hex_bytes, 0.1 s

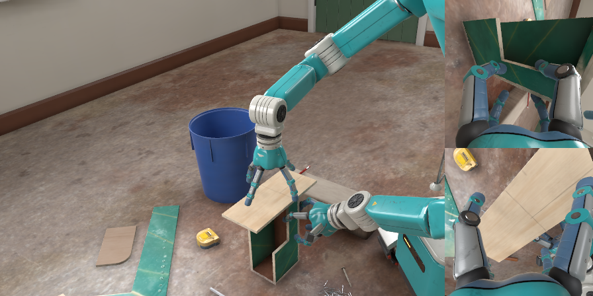R 69 620 899, 0 100 0, 74 0 -67, 126, tips 0 -71 123, 95 0 110, 0 71 123, -93 0 112. L 136 724 877, -60 57 56, -78 -58 -24, 63, tips 0 42 123, 34 0 122, 0 -34 122, -40 0 123. Camera 885, -4 48 88, 100 9 0

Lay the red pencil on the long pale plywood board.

801801784800800800000800800800800800800800800800800800800800800800800800800A2C8007F47FB7EF8008008008118008178007FA
